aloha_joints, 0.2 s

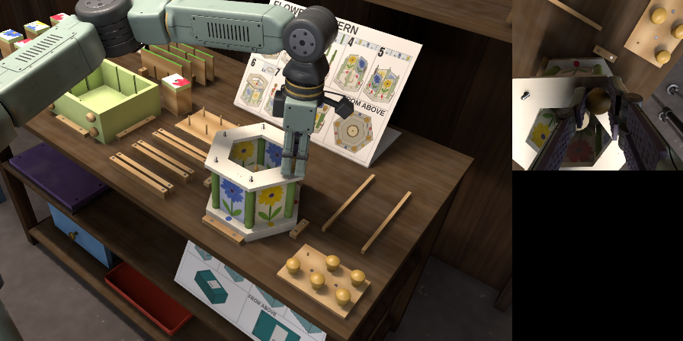R joints 9 100 83 91 80 97 -16, 533 -449 165, 0 0 -100, -100 -8 0, 23. Torso joints 618. Camera -140 -526 701, 75 17 -64, 25 -97 4
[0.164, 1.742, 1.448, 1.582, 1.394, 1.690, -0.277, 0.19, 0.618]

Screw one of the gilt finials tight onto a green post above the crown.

[0.165, 1.722, 1.430, 1.587, 1.414, 1.709, 0.248, 0.00, 0.618]
